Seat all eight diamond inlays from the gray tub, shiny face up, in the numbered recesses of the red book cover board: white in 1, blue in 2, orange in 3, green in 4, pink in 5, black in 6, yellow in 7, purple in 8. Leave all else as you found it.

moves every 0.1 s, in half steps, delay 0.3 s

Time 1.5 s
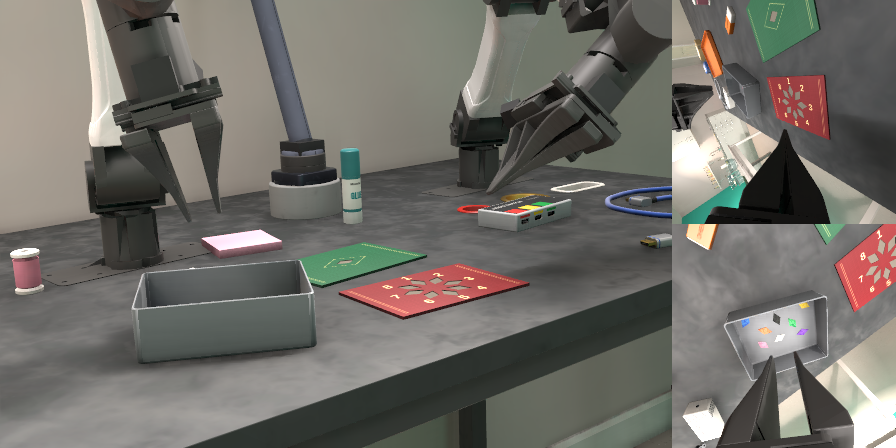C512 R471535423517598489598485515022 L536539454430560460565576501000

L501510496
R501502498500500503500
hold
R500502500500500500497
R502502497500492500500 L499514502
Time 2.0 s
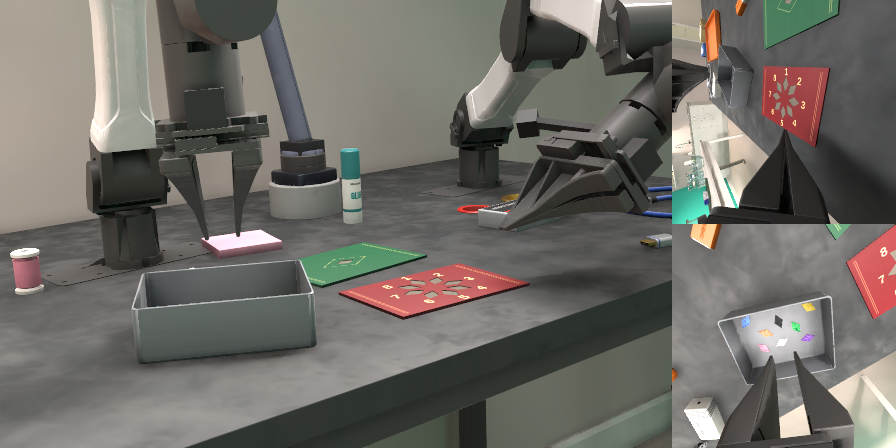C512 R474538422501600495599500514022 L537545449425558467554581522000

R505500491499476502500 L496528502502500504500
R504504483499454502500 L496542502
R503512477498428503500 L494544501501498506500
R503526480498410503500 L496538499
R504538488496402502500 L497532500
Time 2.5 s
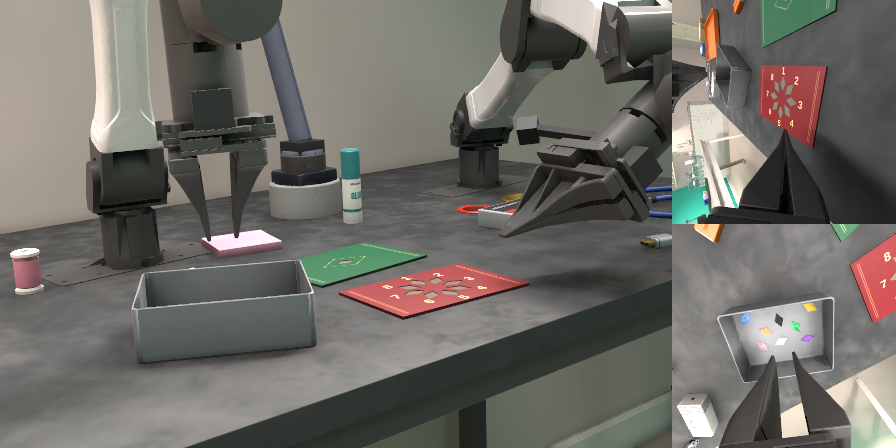C512 R475539421502600494597500523019 L536547449425557467553582522000

R502546494497398500500 L500522500
R498552499499396502500 L500522500500500500500
R498548499498404499500 L498532506505500497500
R498542499500410497500 L507548511509498492500
R500532500500428497500 L513564516514498488500
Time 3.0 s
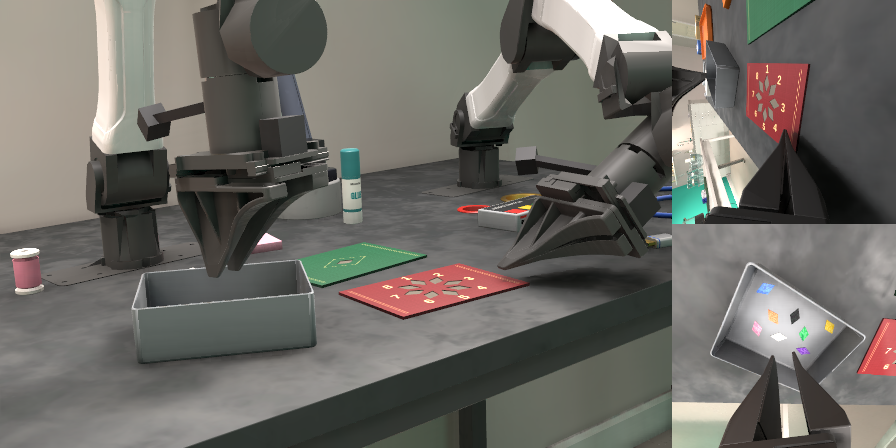C512 R475546417504600494555503583019 L536555448425556466552583522000

R501524498498450499500 L517584521519496482500
R501514498498472499500 L513594526521498481500
L518594525
hold
hold
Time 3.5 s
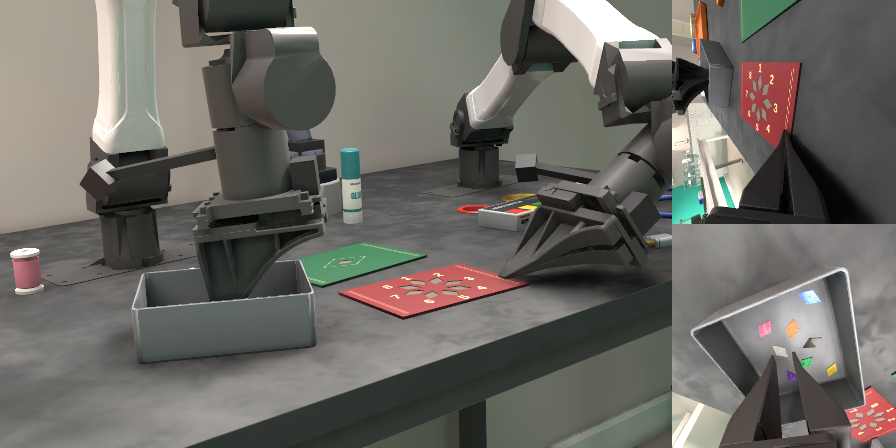C512 R474555417507600497500503600019 L536557449426558467553581524000

R506506499500496497500 L522618536526496474500
R507512498500494497500 L528640545531496468500
R506516499 L527644547
R503516502
R502514504
R502510504
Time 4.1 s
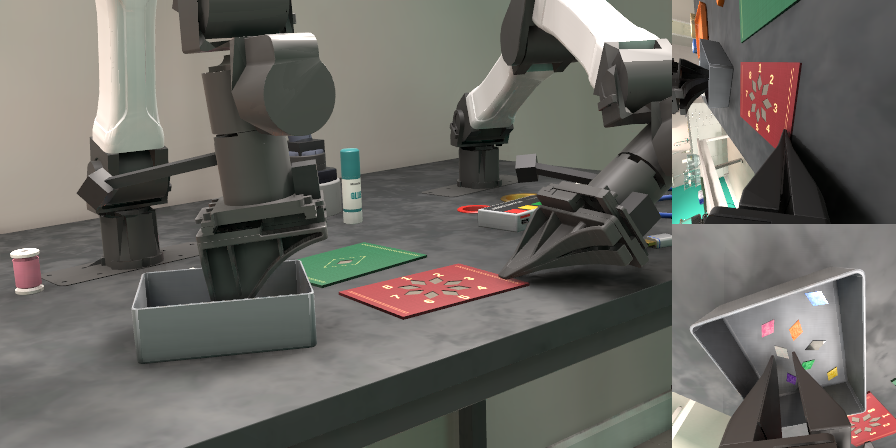C512 R475556417508600497495503600019 L536558449426558467553581524000

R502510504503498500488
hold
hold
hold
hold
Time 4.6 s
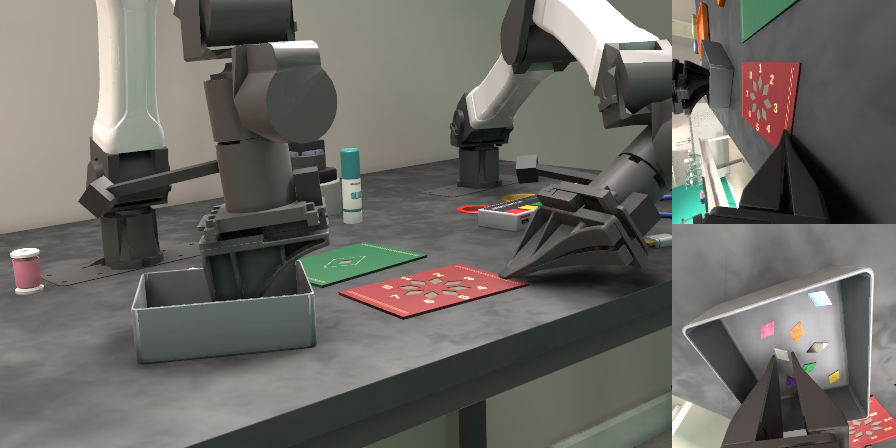C512 R475557417508600497495503600011 L536558449425558466553582523000

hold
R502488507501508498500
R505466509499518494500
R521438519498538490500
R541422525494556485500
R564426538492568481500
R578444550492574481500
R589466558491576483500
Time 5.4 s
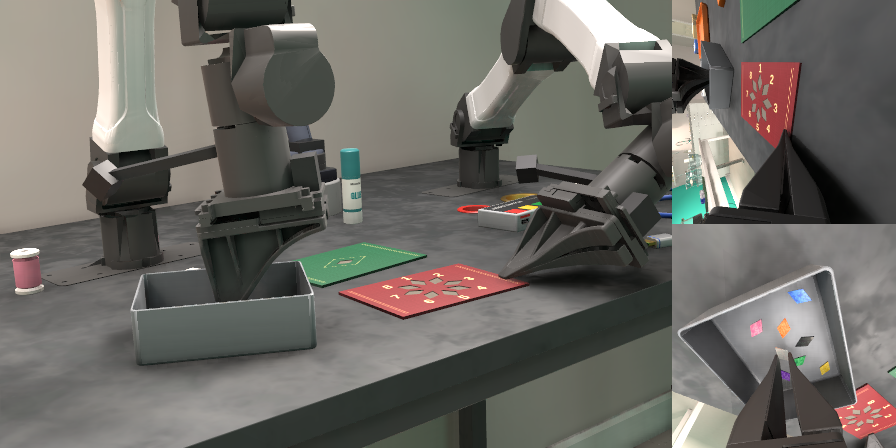C512 R476552419510599496507503600011 L536558449425558466553582523000

R593482557490576484500
R593492554487576484500
R591500552487576484500
R588512553486574486500
R584526552486574489500
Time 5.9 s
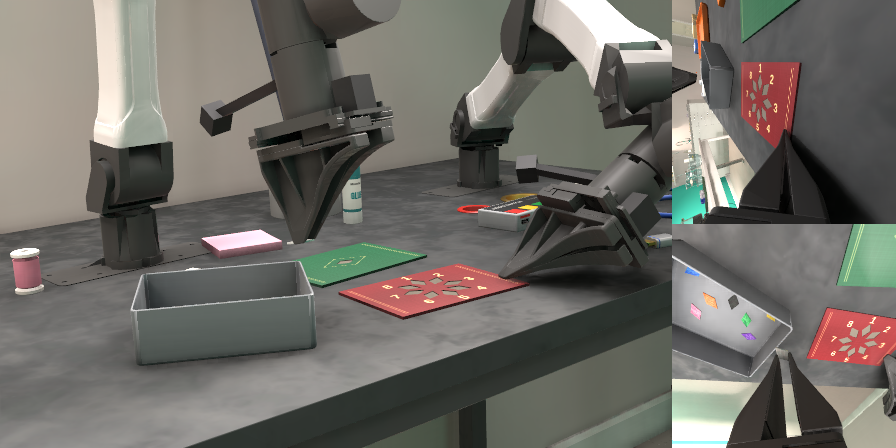C512 R494541430517597481562505578011 L536558449425558466553582523000

R573542543485570493500
R559550532487562494500
R536546519490546497500
R520534511493528497500
R510518503494514498500
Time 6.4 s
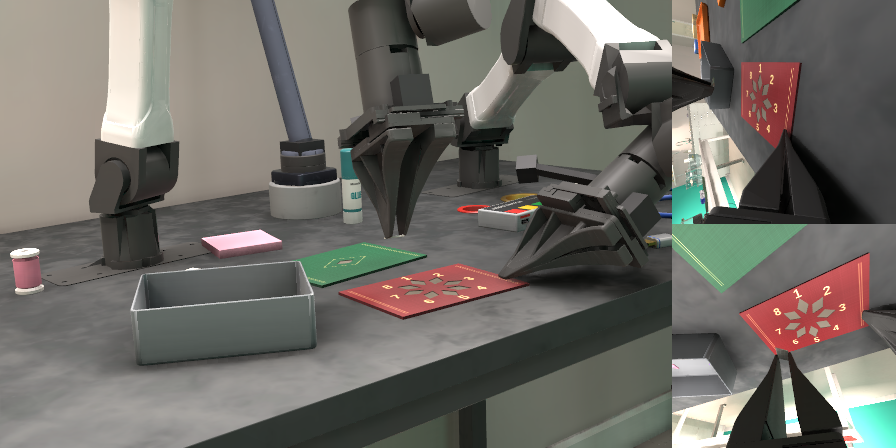C512 R514545442508592462596503528011 L536558449425558467553582523000

hold
hold
hold
R501516506503502500500
R501526511
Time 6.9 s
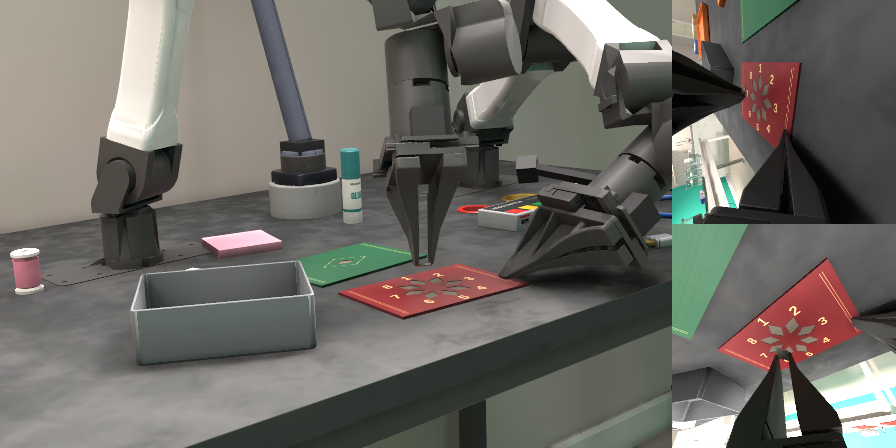C512 R519552445501590456600501505011 L536558449425558466553582523000

R502528514501500498500
R502522507501500498500
R502514501
hold
hold
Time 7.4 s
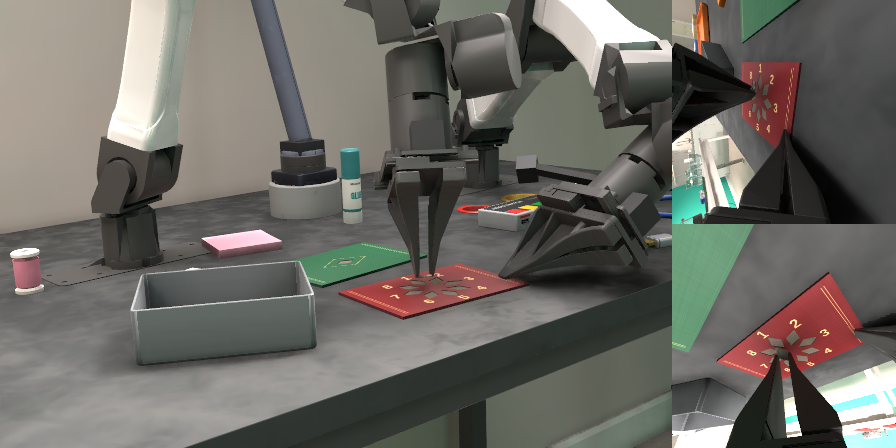C512 R519555446501590457600500504011 L536558449425558467553582523000

hold
R495506509
R492506517502498501500
R487504520
R483506525502498501500
R483506525
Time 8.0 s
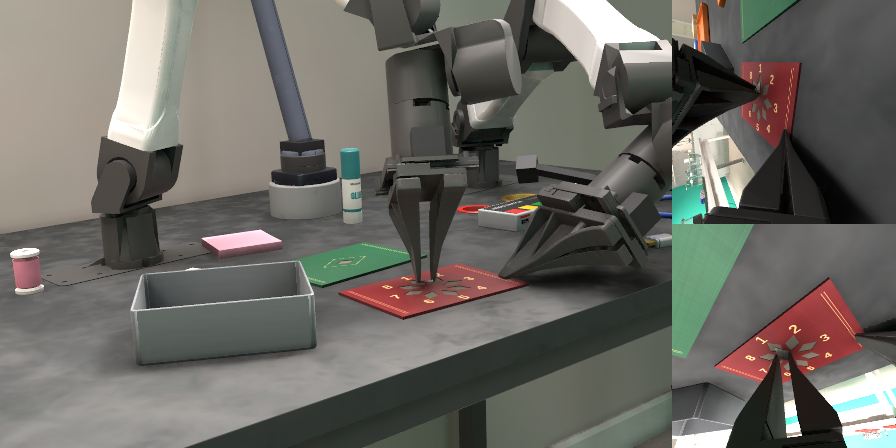C512 R519556446502590457600500504011 L536558449425558466553582523000

R483508525
R487508520
hold
hold
R493506512505498504500
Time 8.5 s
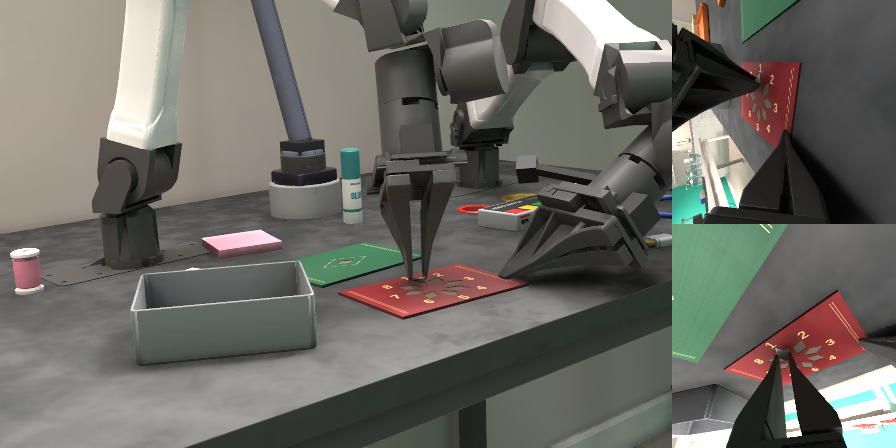C512 R518556449503589455600498504011 L536558449425558467553582523000

R498502506502500501510
R498502506502500501505
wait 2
R498498506
R494482498503498502500
R488464490504498501500
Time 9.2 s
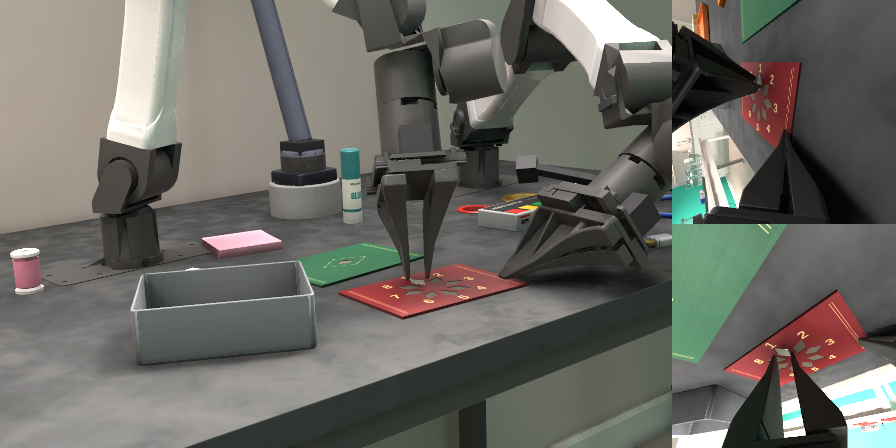C512 R518556449503589454600498504016 L536558449425558467553582523000

R463444470510496500500
R432434448517496501484
R400438433522496502500
R383450429523494503500
R375464426525492504500 L529644547
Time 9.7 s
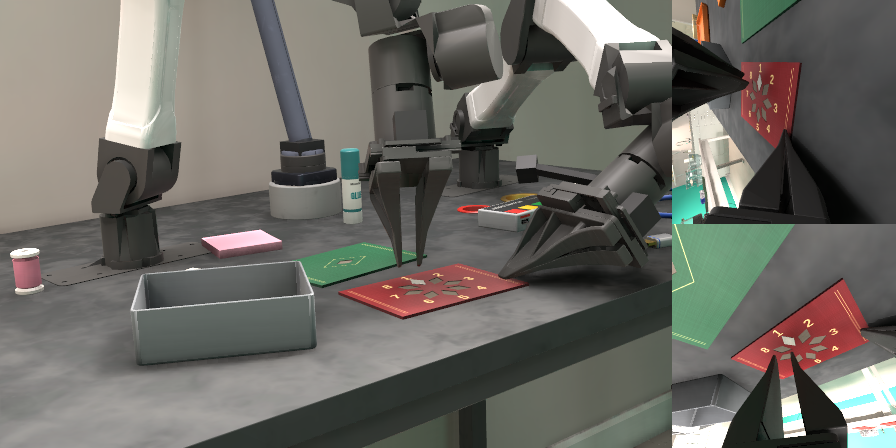C512 R514551447503591458600500506016 L536558449425558467553582523000

R375478426525492504500
R375492426525494504500
R374506427525494504500
R385530442525494504500
R402546460522494505500
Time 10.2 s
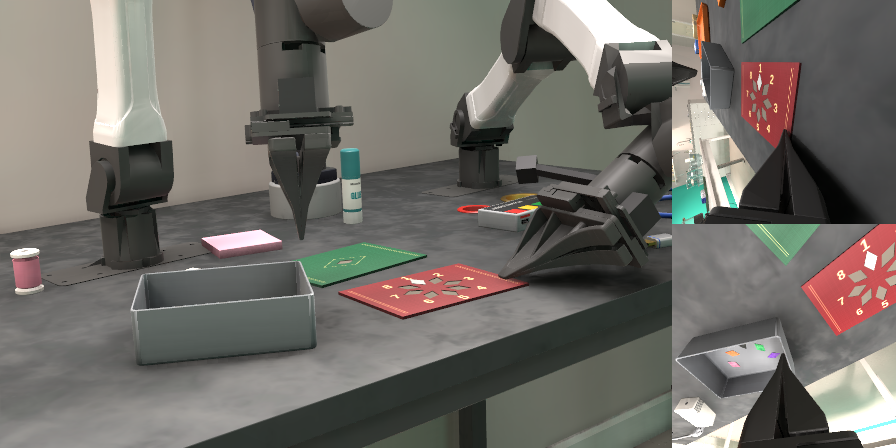C512 R488541429501597475599502510000 L536558449425557466553582523000

R429548479517498504500
R458540489512498502500
R481526498
hold
hold
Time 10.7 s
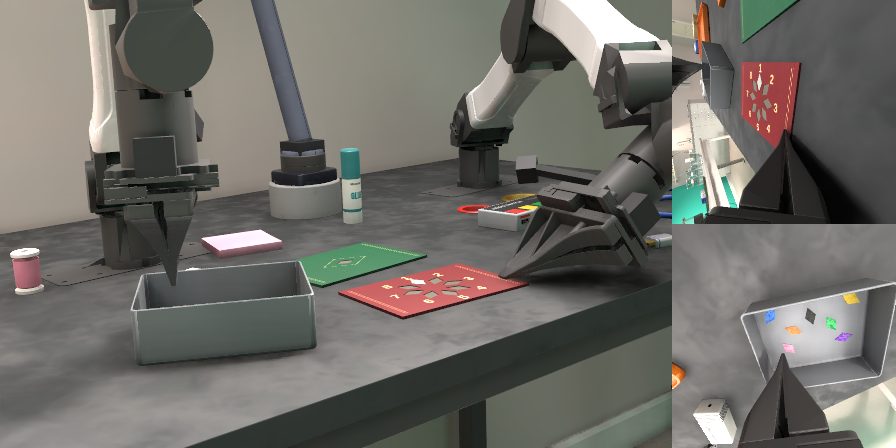C512 R463548417498600492599503515000 L536558449425557466553582523000

hold
R501512518
R502522532
R499526543
R501524537
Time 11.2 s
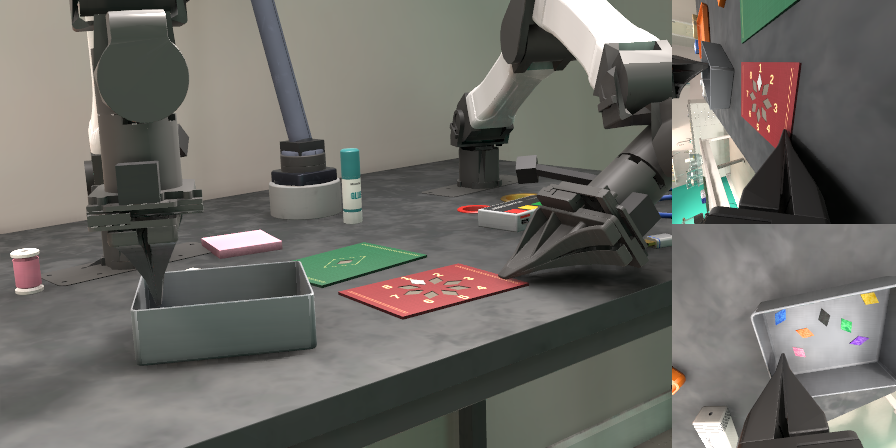C512 R461550416498600494599503515000 L536558449425557466553582523000

R503520525
R503518512
R503514505
R503510502
R507508503
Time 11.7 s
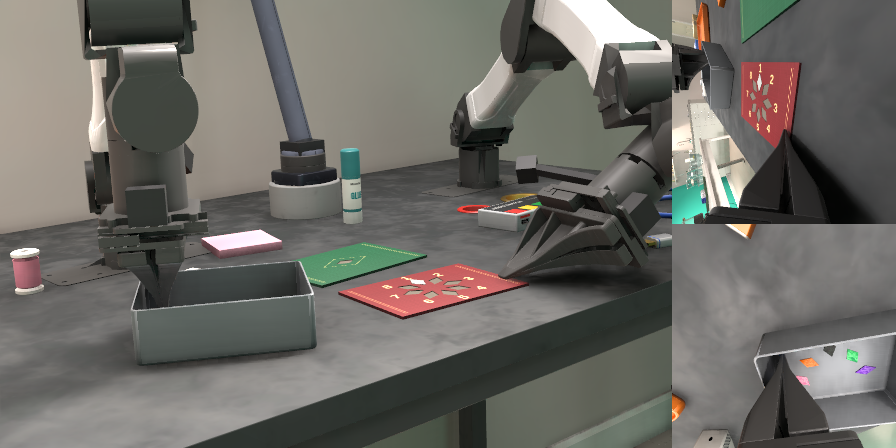C512 R460556424497600495599503516000 L536558449425557466553582523000

R513506503
R520506503
R527508504
R533508503
R533508503
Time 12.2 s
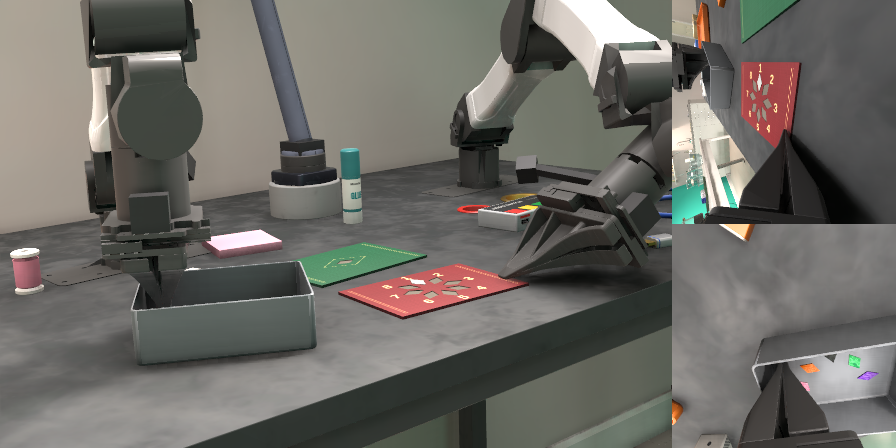C512 R461557424497600494599504516000 L536558449425557466553582523000

R524506502
R514504501
R507496498
R505484491498504496518
R503466461493520497500
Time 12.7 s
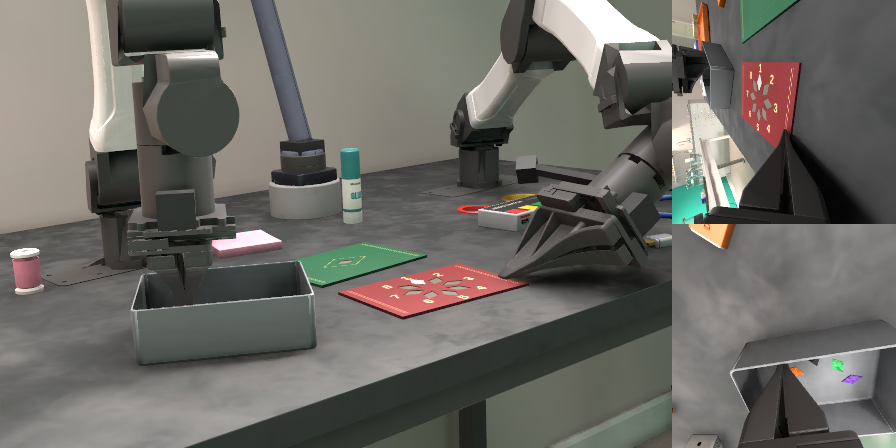C512 R465557425497600494599504516000 L536558449425557466553582523000

R501452434487536494500
R501460442487532494500
R500480472
hold
hold
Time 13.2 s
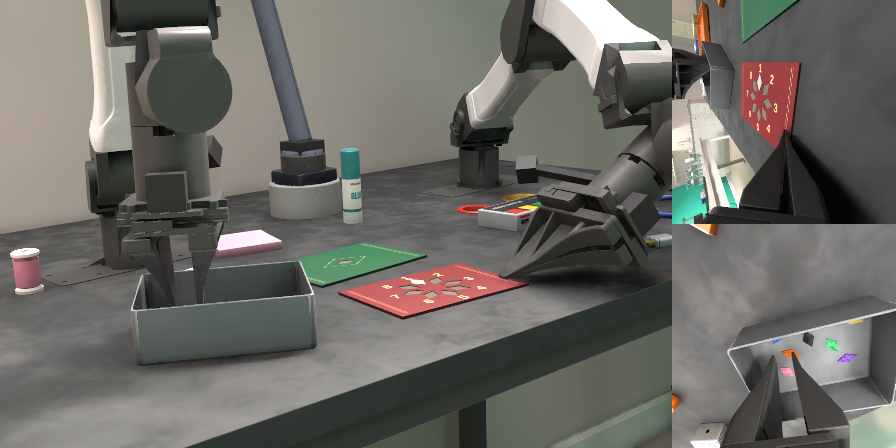C512 R465552419497600490600503505018 L536558449425557466553582523000

R496512517502502501500
R494524536504502501500
R490532551
R493532551504500501500
R497528533
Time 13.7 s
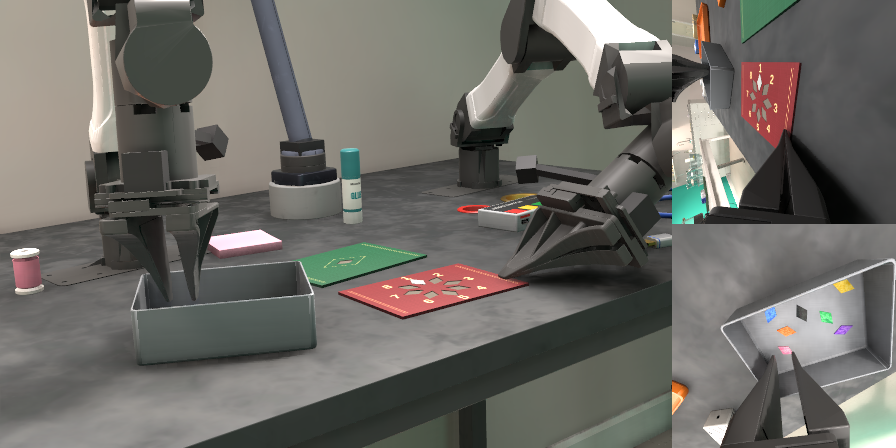C512 R466550416498599488600502498018 L536558449425557466553582523000

R499524514
R500516503
R502510501
R502510501500500500490
hold
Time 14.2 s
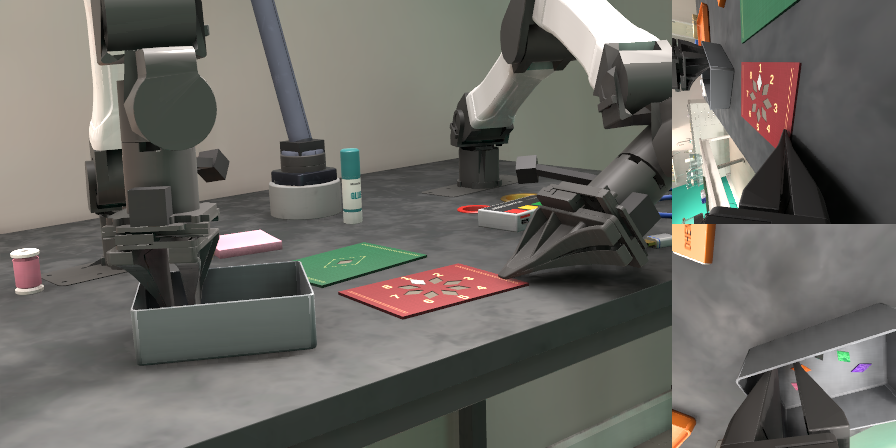C512 R464557425497600491600502498018 L536558449425557466553582523000

hold
hold
hold
R500510503500500500490
hold
hold
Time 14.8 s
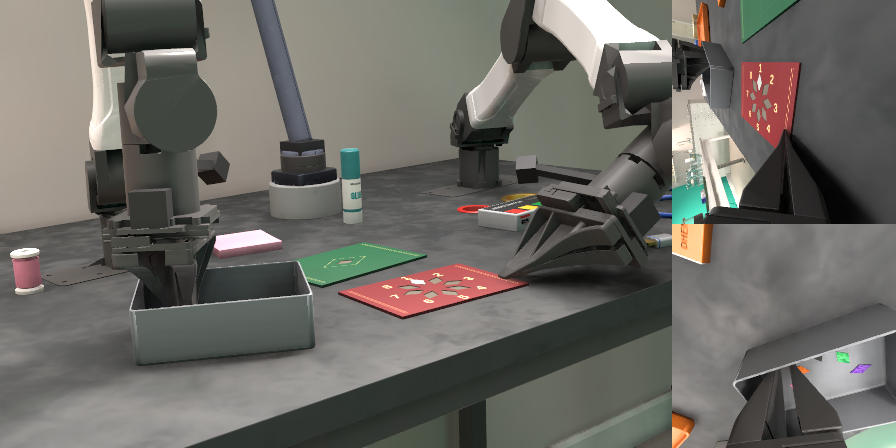C512 R464557425497600491600502498011 L536558449425557466553582523000

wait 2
R504488498
R511462493500498500500
R524428486496496499500
R541408484490492500500
R572424503486486499500
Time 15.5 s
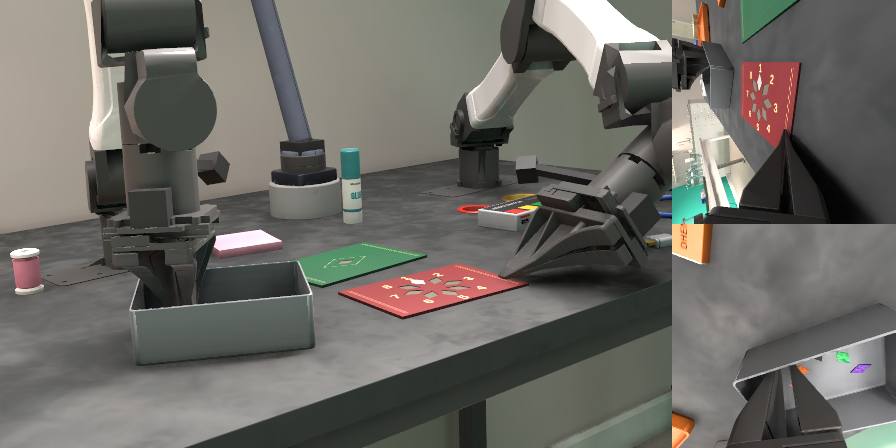C512 R464557425498600491600502498011 L536558449425557466553582523000

R599454530483482499500
R614482550481480498500
R617494555481480498500
R619502557481480495500
R619510557481480495500
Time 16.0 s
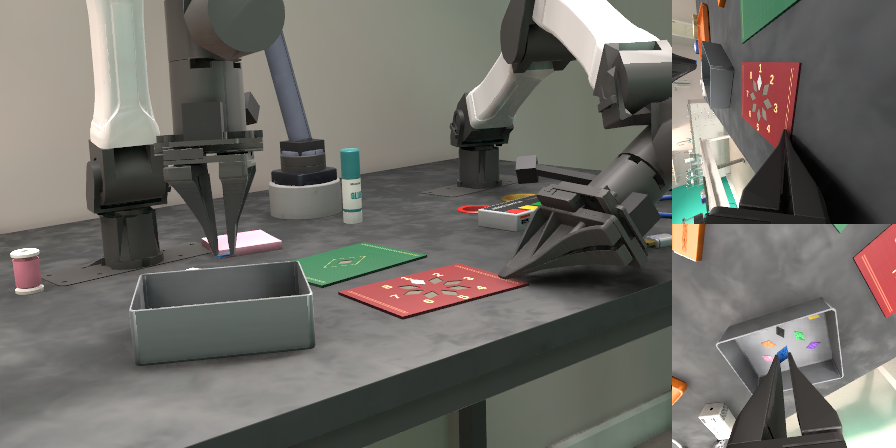C512 R477542426499599484600502506011 L536558449425557466553582523000

R622520559483480496500
R617530558483480496500
R601544550484482495500
R583556541485482496500
R553554527490486497500
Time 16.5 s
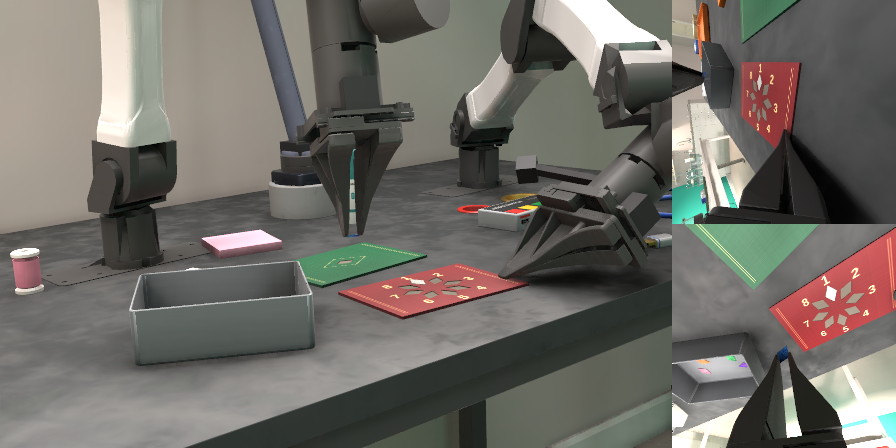C512 R505543439506595469597501522011 L536558449425557466553582523000

R523546513
R503532505497498500500
R499524502
R497516500
hold
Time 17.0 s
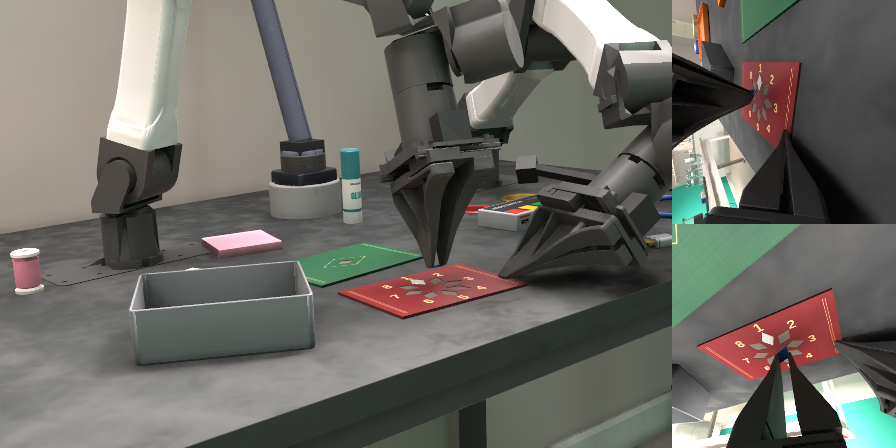C512 R522554447514591462594500534011 L536558449425557466553582523000

hold
hold
R500506510499498502500
R499506520500496500500
R500506526
R499508527
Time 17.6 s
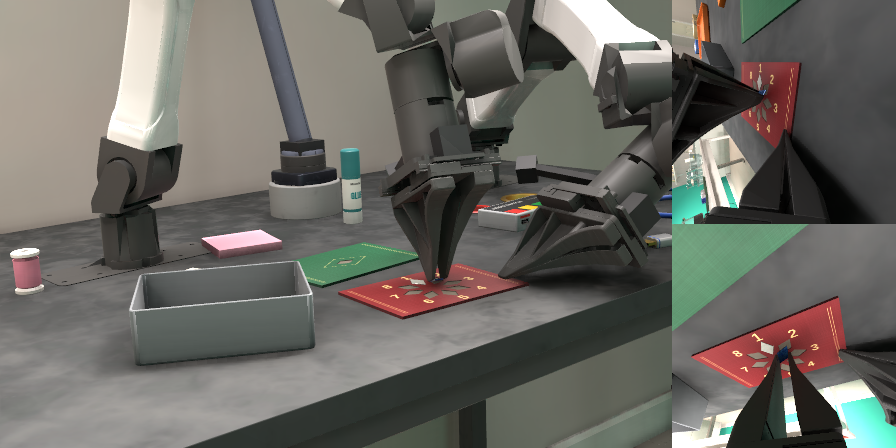C512 R522556447514591461594500534011 L536558449425557466553582523000

R500508528
R499508530
hold
R500510526
hold
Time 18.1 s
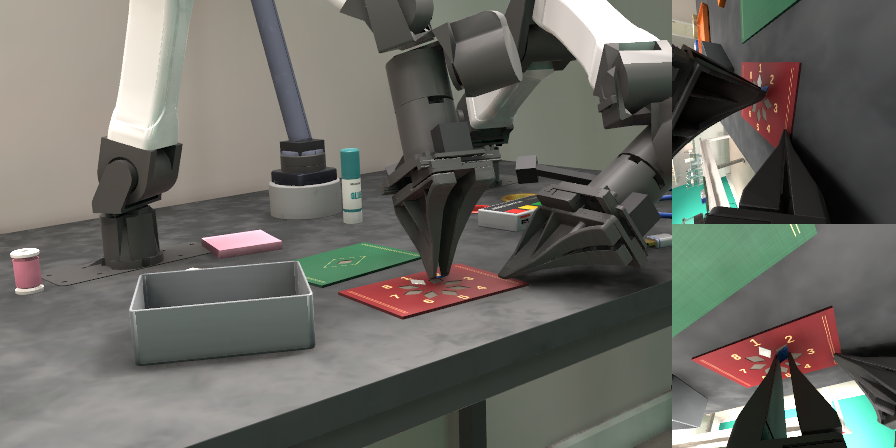C512 R523556450515590459594501535011 L536558449425557466553582523000

hold
R500506516504498501500
R501504508503500500510
R501502508503500500505
R499500507
R498486503502498501500
R492466494503494502500
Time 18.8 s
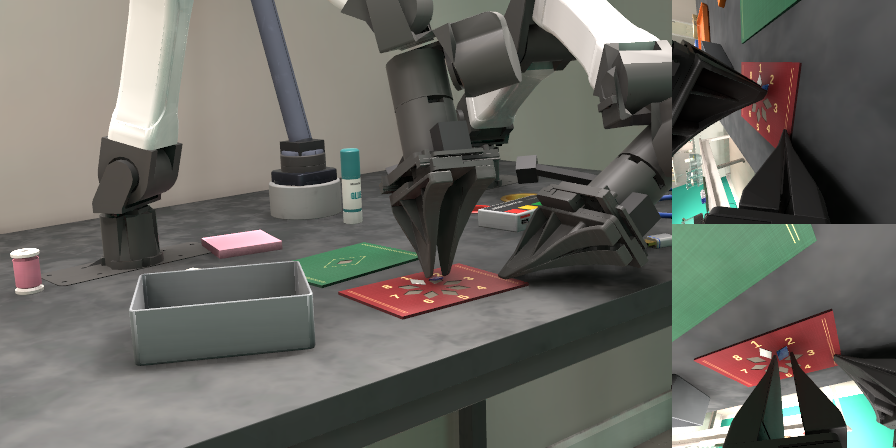C512 R523556450514589457594502534021 L536558449425557466553582523000

R470444476506490502500
R444432458510488503504
R419436441513486506500
R409450435515484507500
R400464433515482507500
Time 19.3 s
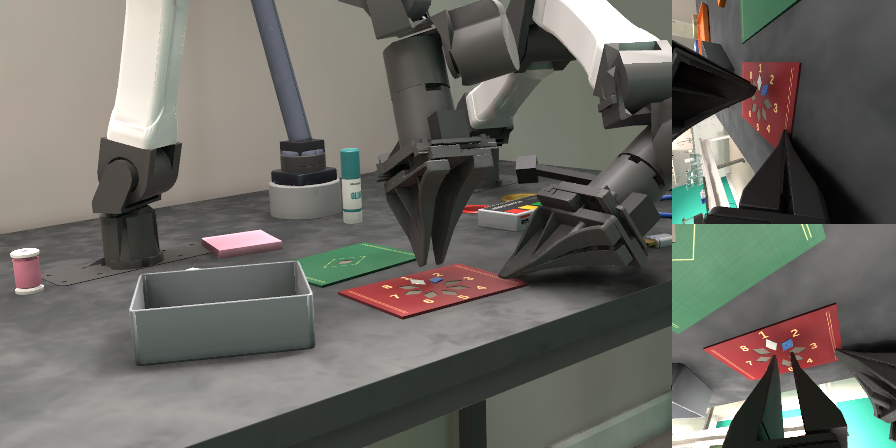C512 R520552448513591460593503538016 L536558449425557466553582523000

R397474433515482507500
R394482433515482507500
R393492435515482510500
R394510441515484510500
R399528447515484510500
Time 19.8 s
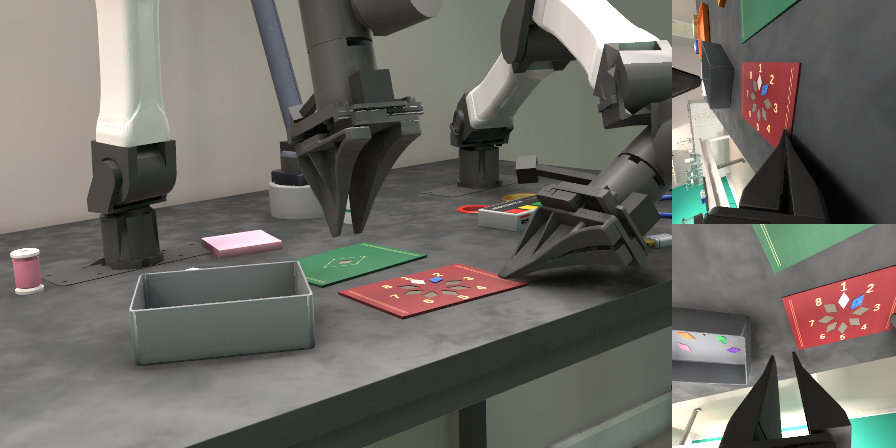C512 R498541433512595472587504549020 L536558449425557466553582523000

R413554464514484508500
R431570481512486510500
R453566495511490509500
R473548502
R489524504504496501500
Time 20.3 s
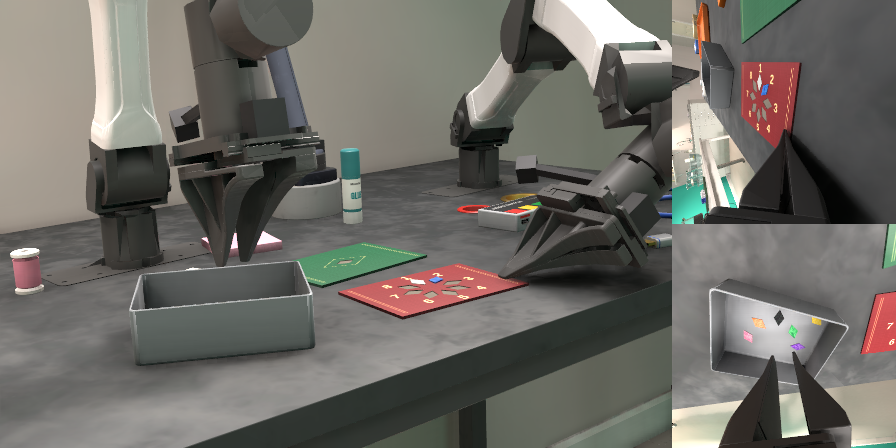C512 R475545420508598484579504561020 L536558449425557466553582523000

hold
R499506502
hold
R499506502
R497510500500502500500
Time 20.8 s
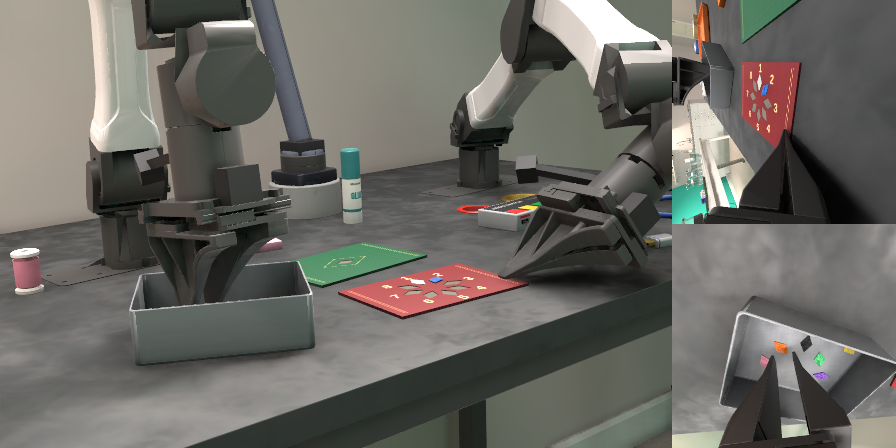C512 R468554419505599489576504565020 L536558449425557466553582523000

R496516499500504500500
R497520500503504500500
R499518502
R498514503
hold
R498508503500502500488
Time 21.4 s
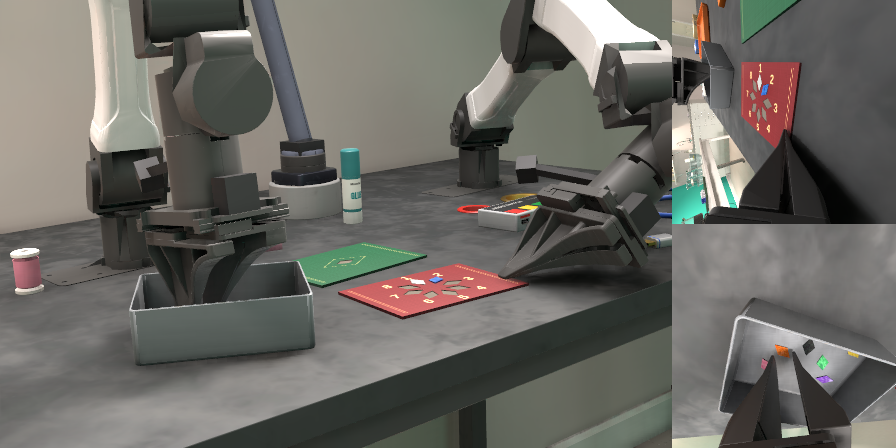C512 R468556419505599489577504564020 L536558449425557466553582523000

hold
hold
R498508503503500500500
hold
R498508503502500501490
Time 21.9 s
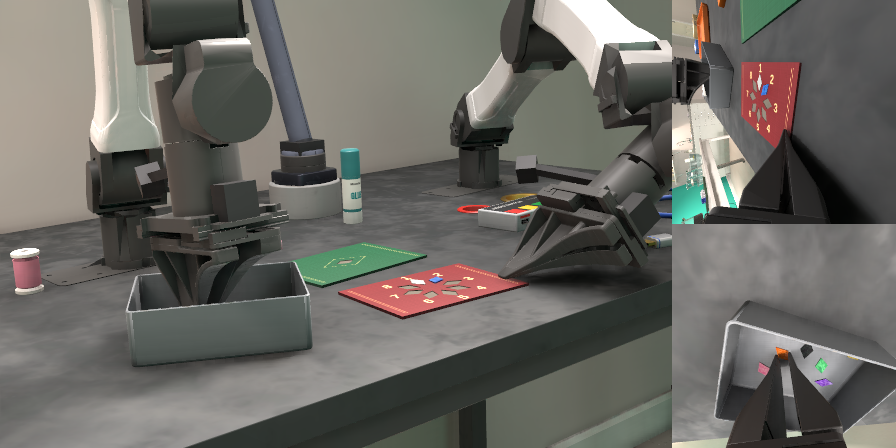C512 R468557419505599489577504564011 L536558449425557466553582523000

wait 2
R506486502501496498500
R517462501498488496500
R538430500493478492500
R565412506490466490500
R591422521489458488500
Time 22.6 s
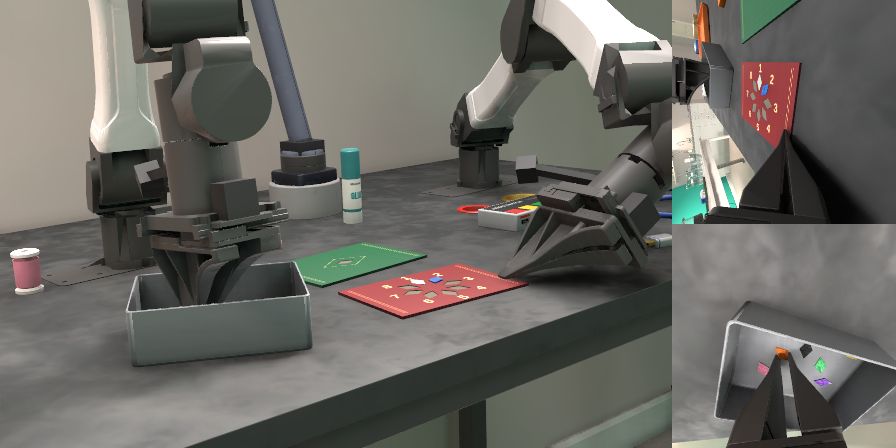C512 R469556419505599490576503565011 L536558449425557466553582523000

R607446542490454487500
R615474561491454485500
R619490569493454487500
R619502569493454487500
R619510572494454485500
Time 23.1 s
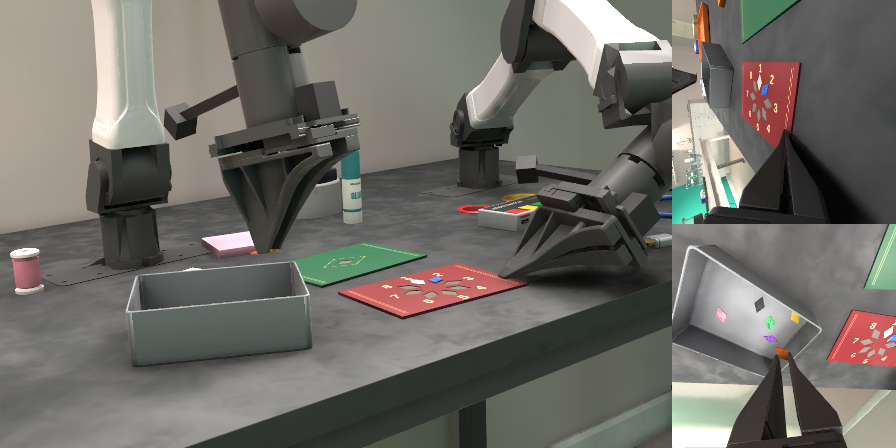C512 R487541424517598486554503584011 L536558449425557466553582523000

R613522570497454485500
R606534569497456485500
R592552561498458486500
R576562553500462487500
R547560535501472493500
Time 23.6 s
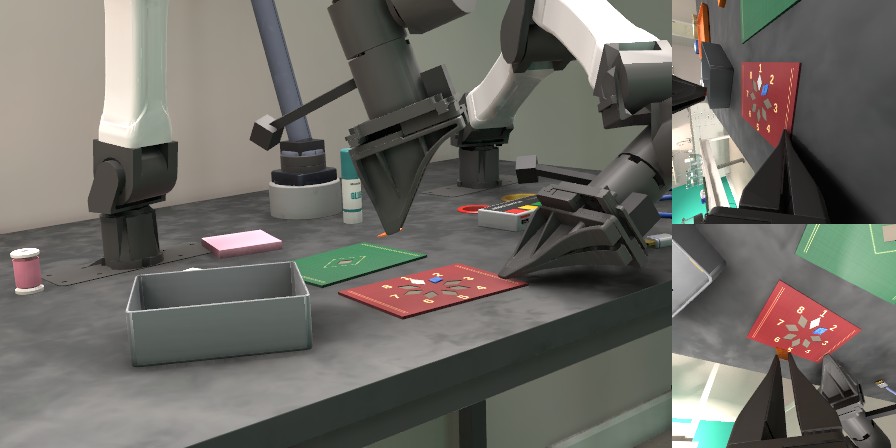C512 R515543440533594491520503598011 L536558449425557466553582523000

R525548520501482496500
R511532509501490498500
R505522504
R502516504
hold
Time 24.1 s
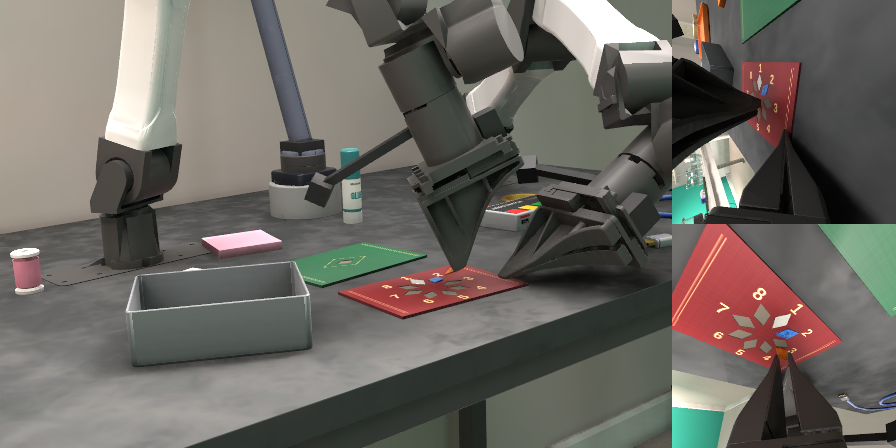C512 R528555449542591498497503600011 L536558449425557466553582523000

hold
hold
R491506498502500501500
R484506495
R478508495
R475508493502502504500
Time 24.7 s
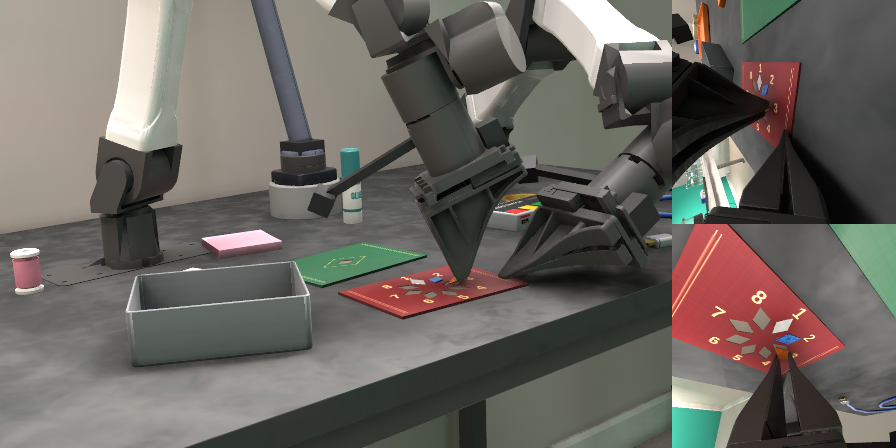C512 R528556448543590499497503600011 L536558449425557466553582523000

R473510492
R476510491
hold
R478510493
hold
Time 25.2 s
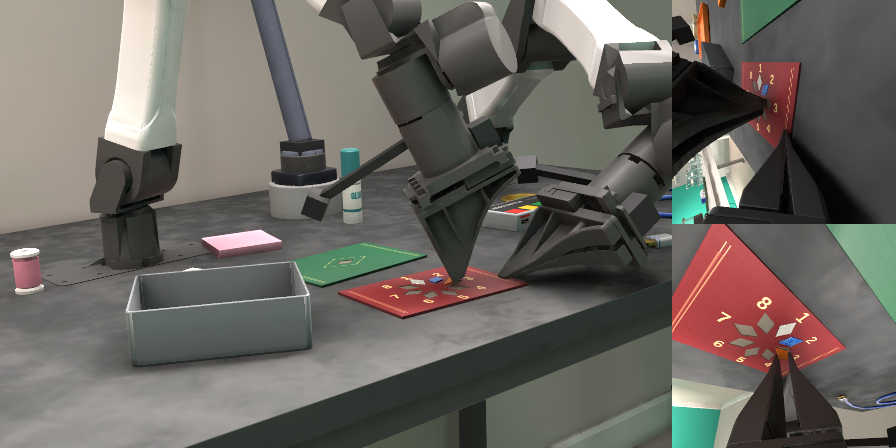C512 R527556447544590500496502600011 L536558449425557466553582523000

hold
R487506494499502504500
R493502497499500502510
R493502497499500502505
R493502497
hold
R493500497
